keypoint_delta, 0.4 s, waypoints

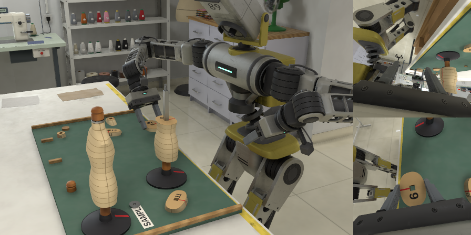R -85 541 1279, 35 79 -50, -81 -1 -58, 58. L 222 455 977, -37 67 65, -87 0 -49, 65. Base. Camera 613, 0 38 93, 100 0 0

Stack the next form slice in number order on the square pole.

R517372409485499482494499503 L500500500
